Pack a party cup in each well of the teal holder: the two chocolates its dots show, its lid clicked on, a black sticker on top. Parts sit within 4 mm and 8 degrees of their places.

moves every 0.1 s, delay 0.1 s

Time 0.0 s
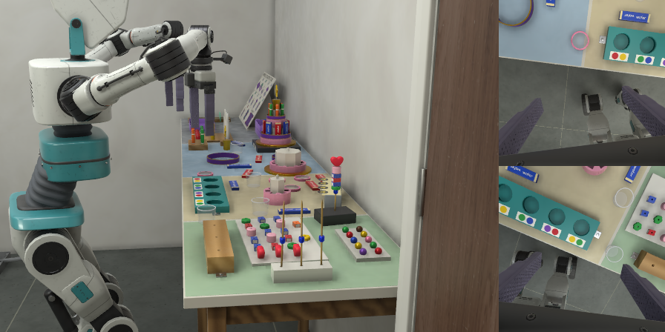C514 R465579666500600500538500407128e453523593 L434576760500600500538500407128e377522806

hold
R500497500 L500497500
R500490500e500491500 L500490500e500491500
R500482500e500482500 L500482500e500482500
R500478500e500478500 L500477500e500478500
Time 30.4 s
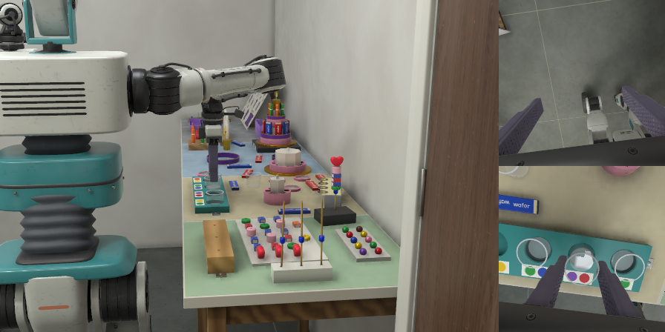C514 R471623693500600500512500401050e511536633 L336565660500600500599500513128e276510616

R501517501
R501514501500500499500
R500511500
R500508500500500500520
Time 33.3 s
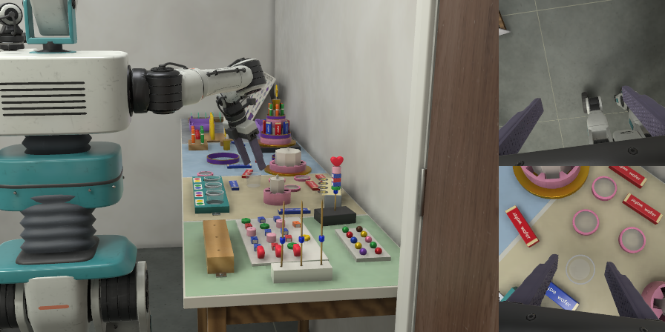C514 R505622732532591524560500420076e499538646 L336565660500600500599500513128e276510616

R500508499
R500516500
R500519500
R500518500
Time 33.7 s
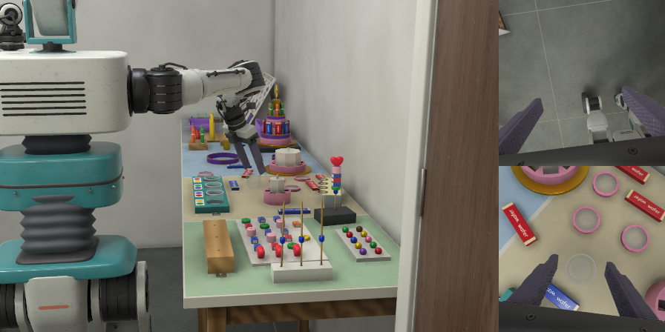C514 R505626732532591524560500420076e498539646 L336565660500600500599500513128e276510616

R500514500
R500510500
R500505500
hold
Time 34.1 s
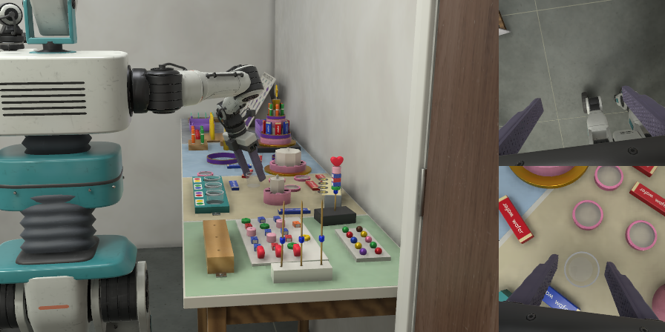C514 R505632732532591524560500420076e497542647 L336565660500600500599500513128e276510616

R500500500
R500500500500500500470
hold
hold
hold
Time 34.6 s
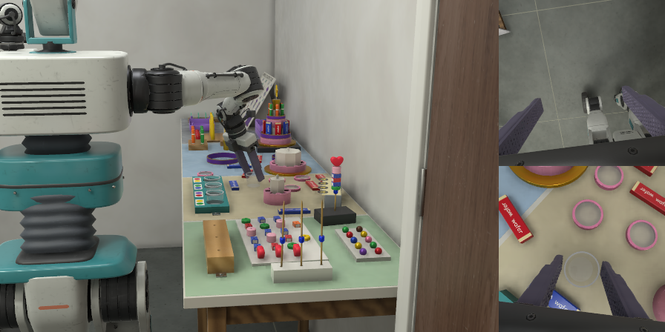C514 R505632732532591524560500420052e497543647 L336565660500600500599500513128e276510616

hold
hold
hold
R500500500500500500495
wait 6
R500485500500500500506
R499471500
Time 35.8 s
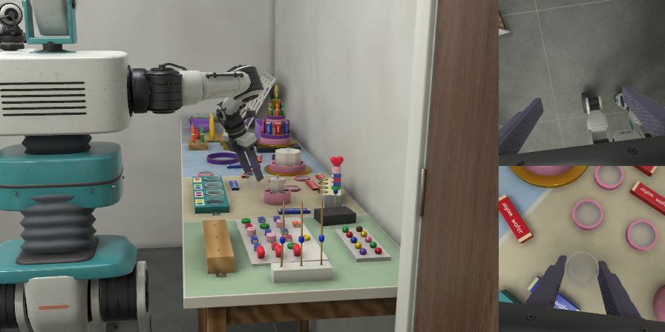C514 R505630732533591524560500420050e497542647 L336565660500600500599500513128e276510616

R491464501
R481467501
R468475503e490486507
R457485505e482488512
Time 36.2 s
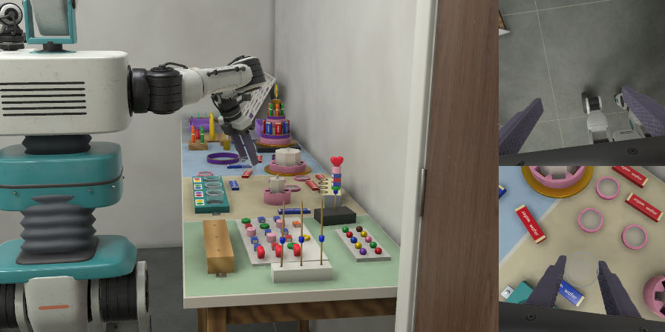C514 R497616733532591525560500420050e497535647 L336565660500600500599500513128e276510616

R452494506
R452501505
R454508505
R459513505
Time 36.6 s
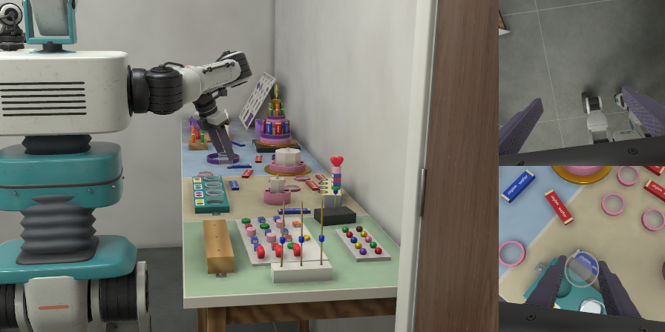C514 R478615735533591524560500420050e489534652 L336565660500600500599500513128e276510616

R471518503
R485518502
R495512500
R499504500
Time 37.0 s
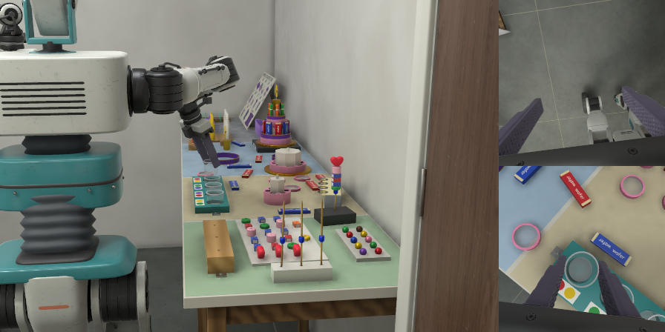C514 R468622736533591524560500420050e480537657 L336565660500600500599500513128e276510616

hold
hold
R500507501
R500514501
R500516500
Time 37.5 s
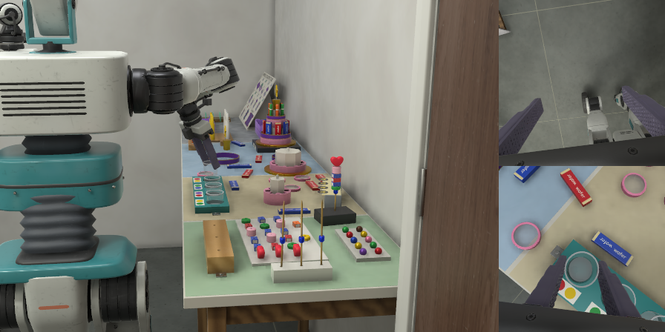C514 R468623736532591524560500420050e480538657 L336565660500600500599500513128e276510616

R501513500
R500511500
R500508501500499500520
R500504500
